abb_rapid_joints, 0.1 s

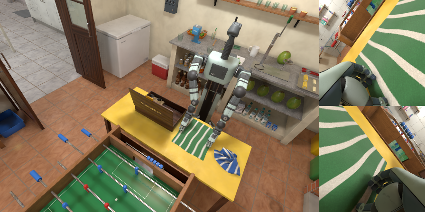R joints 93 -7 27 71 31 17 4, 583 -61 12, 0 0 -100, 100 -10 0, 39, tips 13 13 104, 17 65 105, 3 65 105, -10 66 102. L joints 96 4 5 73 -1 13 -12, 609 187 12, 0 1 -100, -99 12 0, 40, tips 12 -13 105, 18 -65 105, 3 -65 105, -10 -66 102. Torso joints 810. Base. Camera 1598 138 1281, -64 -30 -71, -49 87 8
T_ROB_R: MoveAbsJ [92.9,-7.1,27.0,70.9,30.7,17.3,3.7], vmax, fine, tool0;
T_ROB_R: g_MoveTo 39.5;
T_ROB_R: Set_thumb [12.8,13.2,104.3];
T_ROB_R: Set_index [17.5,65.5,105.2];
T_ROB_R: Set_middle [3.4,65.0,104.8];
T_ROB_R: Set_ring [-10.4,66.0,102.3];
T_ROB_L: MoveAbsJ [96.4,3.6,5.3,72.7,-1.0,12.8,-11.6], vmax, fine, tool0;
T_ROB_L: g_MoveTo 39.8;
T_ROB_L: Set_thumb [12.4,-12.7,104.5];
T_ROB_L: Set_index [17.7,-65.0,105.2];
T_ROB_L: Set_middle [3.3,-65.2,104.9];
T_ROB_L: Set_ring [-10.5,-66.2,102.3];
Set_torso [809.6];
Set_base [0.0,0.0,0.0];

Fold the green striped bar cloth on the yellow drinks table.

T_ROB_R: MoveAbsJ [92.3,-7.3,26.8,70.1,30.6,16.6,3.4], vmax, fine, tool0;
T_ROB_R: g_MoveTo 36.5;
T_ROB_R: Set_thumb [12.8,16.1,104.3];
T_ROB_R: Set_index [17.5,62.4,105.2];
T_ROB_R: Set_middle [3.4,63.0,104.9];
T_ROB_R: Set_ring [-10.4,63.0,102.3];
T_ROB_L: MoveAbsJ [95.7,3.5,5.4,71.8,-1.0,12.1,-11.6], vmax, fine, tool0;
T_ROB_L: g_MoveTo 35.8;
T_ROB_L: Set_thumb [12.4,-16.6,104.5];
T_ROB_L: Set_index [17.7,-61.9,105.1];
T_ROB_L: Set_middle [3.3,-62.1,104.9];
T_ROB_L: Set_ring [-10.5,-63.2,102.3];
Set_base [0.0,-0.1,0.0];
